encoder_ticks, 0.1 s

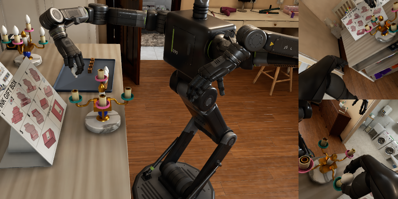R joints 95 34 -85 67 127 -87 -69, 509 -146 1118, -3 1 -100, -25 97 2, 25, tips 15 26 124, 24 65 126, 7 67 125, -10 42 56, -22 42 50. L joints 68 121 -40 140 116 -63 9, 237 341 1183, 0 0 -100, -94 33 0, 96, tips 15 12 123, 21 -106 124, 4 -106 125, -13 -107 122, -28 -104 102. Torso joints 360. Base. Camera 857 911 1652, -48 -70 -52, -84 54 5
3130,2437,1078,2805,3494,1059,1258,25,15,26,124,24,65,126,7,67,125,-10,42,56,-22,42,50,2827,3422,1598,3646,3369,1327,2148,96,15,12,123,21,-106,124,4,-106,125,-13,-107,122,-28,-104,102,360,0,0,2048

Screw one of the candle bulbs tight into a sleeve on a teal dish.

3123,2378,1069,2724,3494,1065,1231,11,16,38,121,23,59,124,6,61,123,-10,43,56,-21,42,51,2827,3421,1601,3645,3372,1324,2148,96,15,12,123,21,-106,124,4,-106,125,-13,-107,122,-28,-104,102,359,0,0,2048
